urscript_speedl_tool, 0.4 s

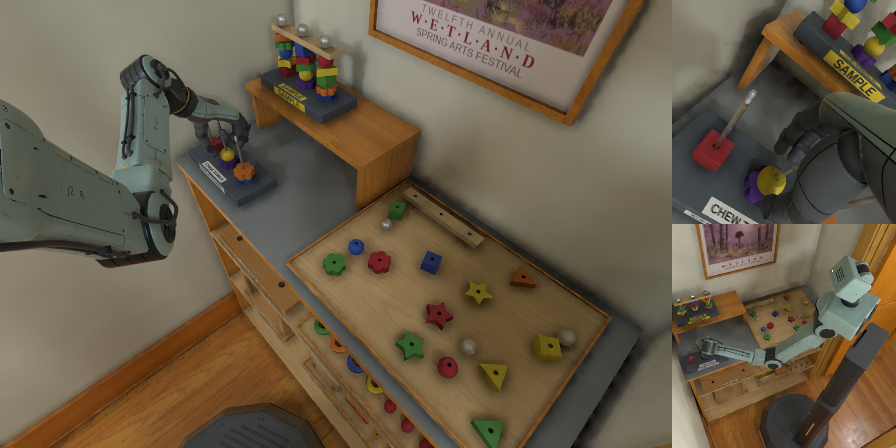R -285 587 759, 0 100 0, 75 0 66, 50, tips 19 22 149, 31 91 150, 8 90 150, -13 48 80. Base. Camera 678, 0 76 64, 100 0 0

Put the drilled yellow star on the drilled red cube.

speedl(in_tool([-0.030, 0.004, -0.196, 0.00, 0.00, 0.00]), a=5)
rq_move(145)
set_thumb([0.000, 0.000, 0.000])
set_index([0.000, 0.000, 0.000])
set_middle([0.000, 0.000, 0.000])
set_ring([0.000, 0.000, 0.000])
set_base([0.000, 0.000, 0.000])
